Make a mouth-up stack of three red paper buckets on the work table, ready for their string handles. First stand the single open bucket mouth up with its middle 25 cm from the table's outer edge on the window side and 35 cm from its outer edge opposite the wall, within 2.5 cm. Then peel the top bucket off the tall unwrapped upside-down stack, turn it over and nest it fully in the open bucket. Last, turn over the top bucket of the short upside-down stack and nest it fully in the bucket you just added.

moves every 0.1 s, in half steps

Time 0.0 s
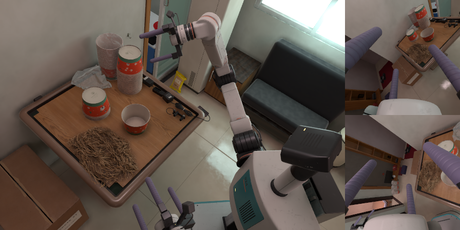C553 R497661451409540490495512599116e602718480 L512681313458525587587538531116e612685194

R503498497500500500497 L503498497
R503510500500502500500
R503530506499506499489
R502562514496512496500
R502596523495516494492
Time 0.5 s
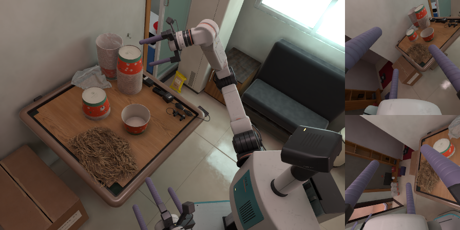C553 R497671454409542496502514599100e605722482 L512681312458525587587538531116e612685194

R500618527493520493500
R502626528493522493493
R503626527495520494500
R502624526495520494492
R502624526493520496500
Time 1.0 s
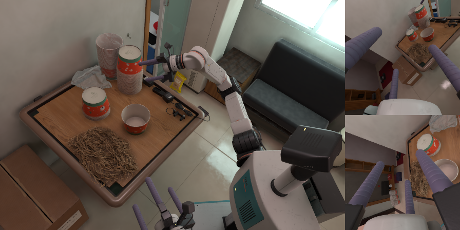C553 R497706462412547511522519596082e617742483 L512681313458525587587538531116e612685194

R501624524493520496494
R502624523495520494500
R502622523495520494493
R503624524494518497500e546536487
R503626524494518497493
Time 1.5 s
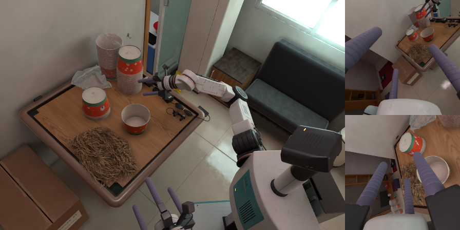C553 R496741469417551524540524589064e630756480 L512681313458525587587538531116e612685194

R503626524494520497500
R502626523496520498494
R503624521496518498500
R502620520496518498500
R502598517499514499500
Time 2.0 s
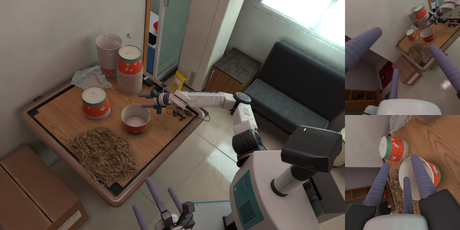C553 R496776475423554535555526579056e638764477 L512681313458525587587538531116e612685194

R502568511499510499500
R504534504
R503510500500502500497
hold
hold
hold
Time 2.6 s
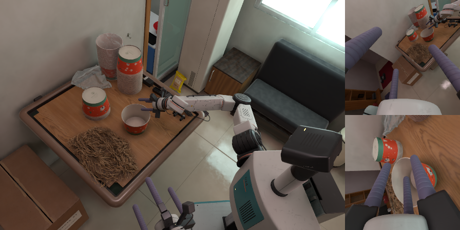C553 R496783477425554538558526577053e638765476 L512681313458525587587538531116e612685194

hold
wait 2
R504494499
hold
hold
R501500499
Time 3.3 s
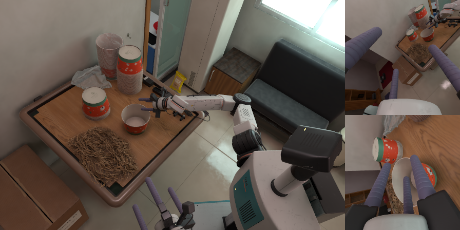C553 R497783477425554538558526577053e639765476 L512681313458525587587538531116e612685194

R501512501
R500524506500500500497
R500536508
R501542507499500501486
R501538504
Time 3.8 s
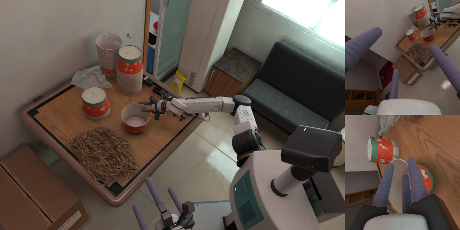C553 R496792478425554538558527577038e640767475 L512681313458525587587538531116e612685194

R503528503500500500476
R504514502
R506502503500500500487
R506498503
hold
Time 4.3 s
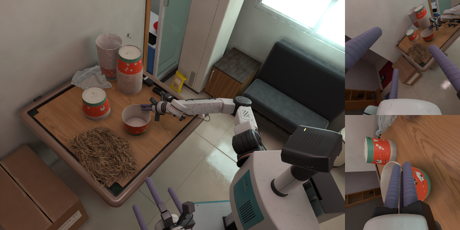C553 R497795480425554538558527577010e641768474 L512681313458525587587538531116e612685194

R504500499
R503502500500500500497
R503500500
R501496499
R501476499
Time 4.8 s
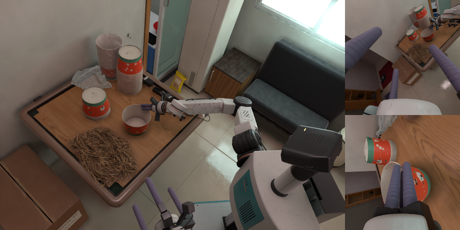C553 R497794480425554538558527577009e641769474 L512681313458525587587538531116e612685194

R501456499
R503454497500500500503
R503460497
R501476499
R501492499500500500496
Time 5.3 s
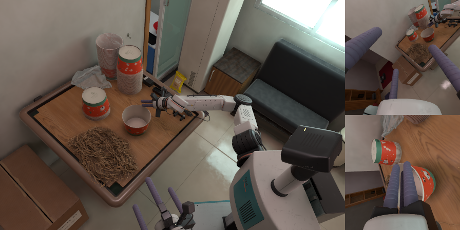C553 R497785479425554538558527577012e640766475 L512681313458525587587538531116e612685194

R503498500
hold
hold
R502500496500500500508
R500502494500500500529
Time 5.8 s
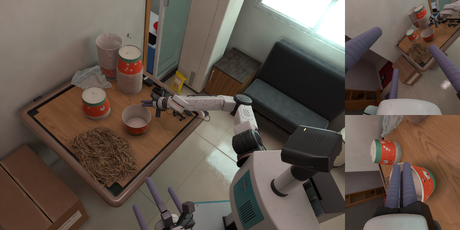C553 R497786479425554538558527577009e640766475 L512681313458525587587538531116e612685194

R500504492
R499506490500500500540
R499512490
R500520492500500500496
R502530496
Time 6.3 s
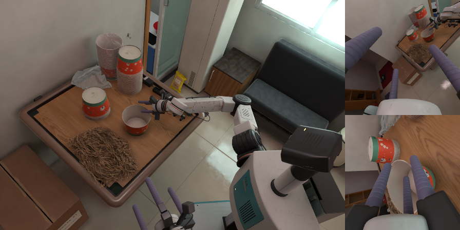C553 R496790477425554538558527577049e639766475 L512681313458525587587538531116e612685194

R501536499500500500487
R503534500
R504528502500500500475
R506516503
R506504503
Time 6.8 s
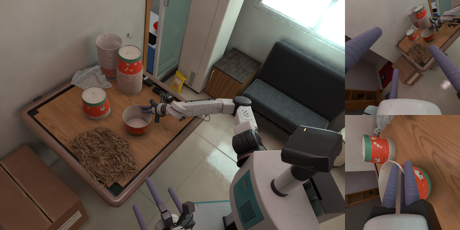C553 R497797478425554538558527577017e641768474 L512681312458525587587538531116e612685194

hold
R503502500
R503502500500500500492
hold
R503502500
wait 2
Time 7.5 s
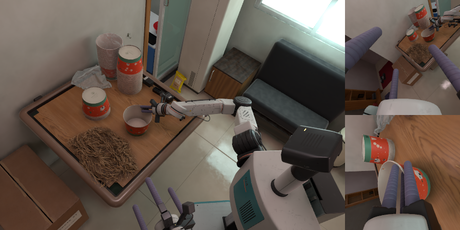C553 R497797478425554538558527577016e641768474 L512681312458525587587538531116e612685194

R503500500
R503496500
R503476500
R503456497
R503452497
R501460499
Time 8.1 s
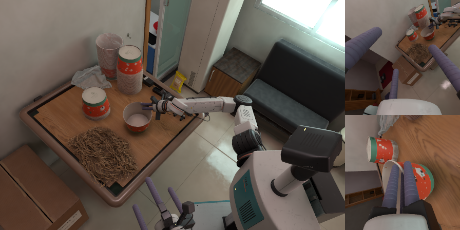C553 R497790478425554538558527577015e641767475 L512681313458525587587538531116e612685194

R501474499
hold
hold
hold
R504498519
R506498541499500501500
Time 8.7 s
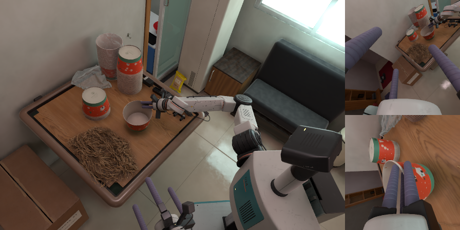C553 R497788480425554538558527577015e641766475 L512681312458525587587538531116e612685194

R510500567494500503500
R514500588491500503500
R516502600491500503500
R515502601494500503500
R515502598494500503500
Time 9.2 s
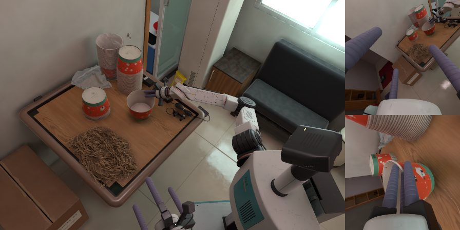C553 R500789501424556534557532575015e646768473 L512681313458525587587538531116e612685194

R514504588494500503500
R510516567496502501500
R508528544496502501500
R505530520
R503528506
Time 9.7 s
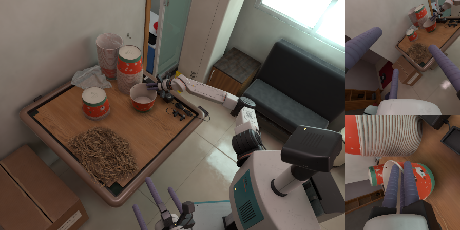C553 R502795520423556531557537573015e645769473 L512681313458525587587538531116e612685194

R501518499
R503508497
R503506497
hold
hold
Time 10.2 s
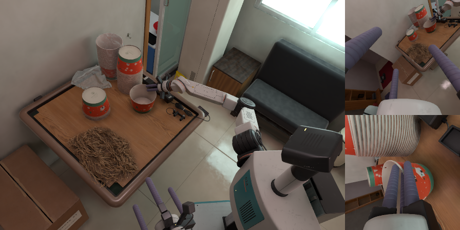C553 R502797520423556532557537573015e645769472 L512681312458525587587538531116e612685194

R502506496500500500510
R502506496500500500528
R500506494
R500500494500500500520
R500498494
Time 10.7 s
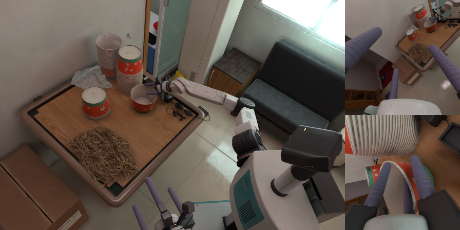C553 R502798519424557531557537573053e645769473 L512681313458525587587538531116e612685194

R500492494
R503470494
R507448496503500500500
R509436497514494495500
R508434500529488490500
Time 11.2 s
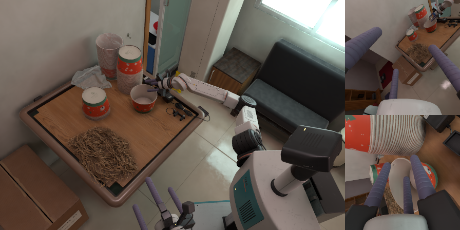C553 R503787519424556533556530578053e646766474 L512681313458525587587538531116e612685194

R507446502540484484500
R504462504547482480497
R501470507553480478500
R501474510559478475500
R501472510563476474500
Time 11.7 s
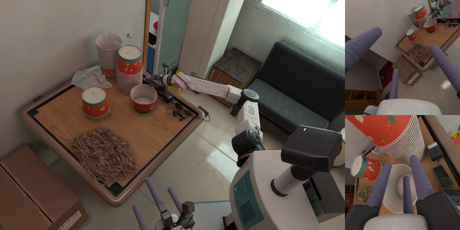C553 R503779521428552546540477589050e646756477 L512681313458525587587538531116e612685194

R500474508565476475500
R497478508565476475500
R497484508563476474500
R493488510566474474497
R488494511570472473500
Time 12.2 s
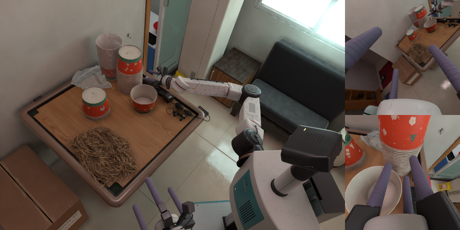C553 R502775524426537556507421561047e647748479 L512681313458525587587538531116e612685194

R485500511569474471500
R486504508563476474500
R487504507552480479500
R491504505539484486500
R496500501523490492500
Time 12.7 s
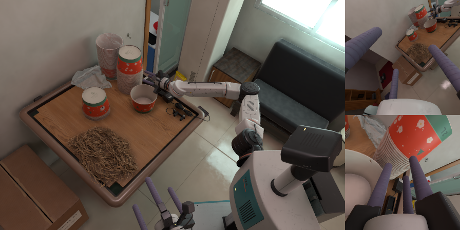C553 R498776527422525557481403515047e644745480 L512681313458525587587538531116e612685194

hold
hold
hold
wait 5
R497496503501502501500
R490496507503504503500
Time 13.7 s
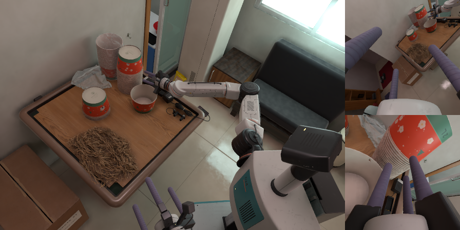C553 R498776527421524557480403514047e644745480 L512681313458525587587538531116e612685194

R481496509503502506500
R477498513503502506500
R475498515504500504500
R477498513504500504500
R483496511504500504500
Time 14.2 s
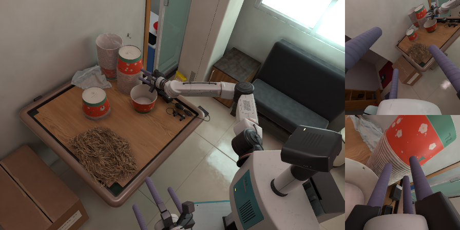C553 R491777530421519559485402511047e637746481 L512681313458525587587538531116e612685194

R488496508
R493496507
R496494504
R499492501
R500488500
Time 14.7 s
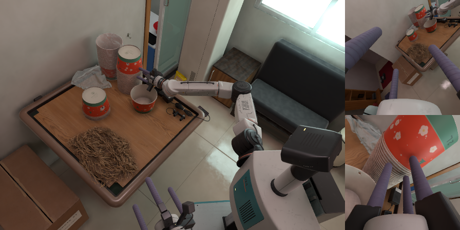C553 R488776533421517559486401510047e634746482 L512681313458525587587538531116e612685194

R500486500
R500486500
R500484500
R500482500
R500484500
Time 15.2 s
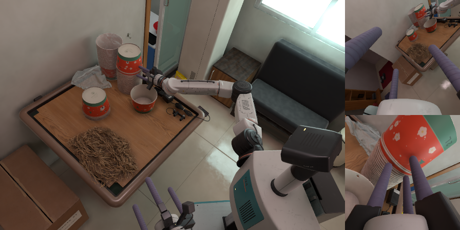C553 R488773533421517559486401510047e634746482 L512681313458525587587538531116e612685194

R501486499
R501490499
R501494499
hold
hold
R501496499
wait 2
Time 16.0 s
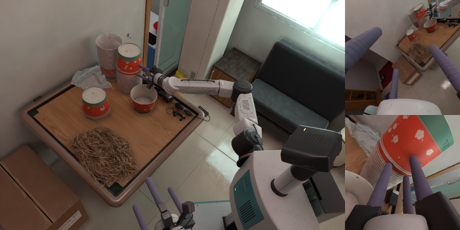C553 R488771533421517559486401510047e634745482 L512681313458525587587538531116e612685194

R500496500500500503505
R500494500501500504511
R499494501503500503500
R499496501503500503500
R499496501503500503500
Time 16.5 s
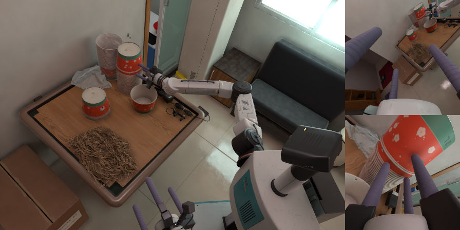C553 R487770533421514559489401508058e634746482 L512681313458525587587538531116e612685194

R499496501503500503500
R499496501505500506500
R497496503508500512500
R497496503511500515500
R497496503511500515500
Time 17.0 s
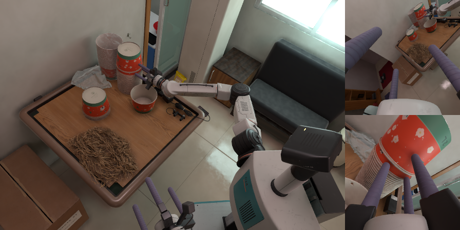C553 R486770534420502560498400501058e633750481 L512681313458525587587538531116e612685194

R499492501508500512500
R500488500504500507500
R500482500505500506500
R500476500507500507500
R500472500505500509500
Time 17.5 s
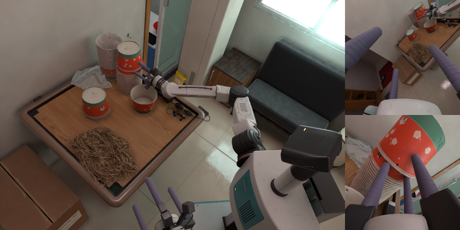C553 R486766534420493560506400495058e633754480 L512681313458525587587538531116e612685194

R500472500504500507500
R500472500505500506500
R500472500505500506500
R500476500504502507500
R500480500
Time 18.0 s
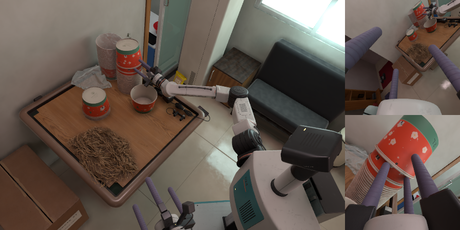C553 R486761535421486560511401492058e632755480 L512681313458525587587538531116e612685194

R500486500503500503500
hold
hold
hold
R504496499
R506494497501500501500
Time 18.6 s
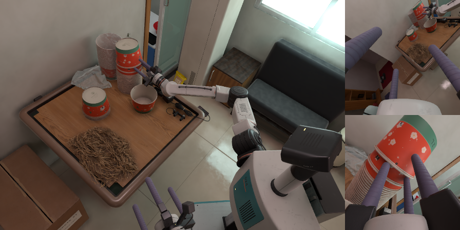C553 R485760535421485559512401491058e632755480 L512681313458525587587538531116e612685194

R506494495
R504492496501500501500
R504494496
hold
hold
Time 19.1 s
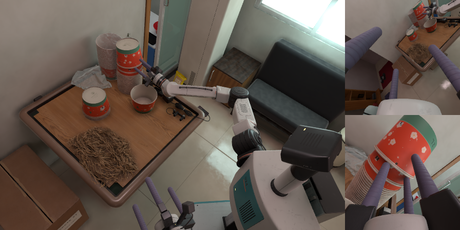C553 R486759534421484559513401490058e633756480 L512681313458525587587538531116e612685194

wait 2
R503494497501500501500
R504492496
R503486497501500504500
R501480499
R500476500504500504500
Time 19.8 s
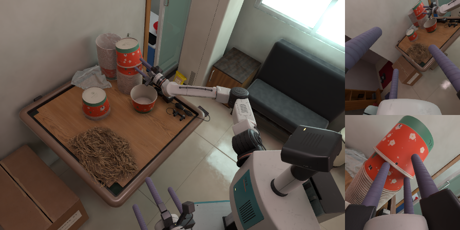C553 R487757534421482559515402490058e633756480 L512681313458525587587538531116e612685194

R500474500504500504500
R501474501504500504500
R500472500504500504500
R500472500503500506500
R501472499503500506500
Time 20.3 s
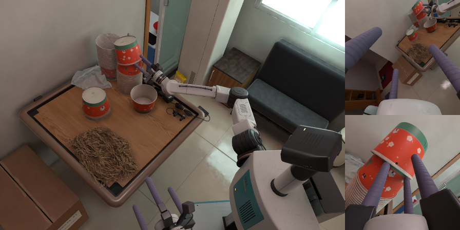C553 R486751534422477558519403486058e632757480 L512681313458525587587538531116e612685194

R501474499504500504500
R500476500504500504500
R500478500504500504500
R501482499504500504500
R501484499
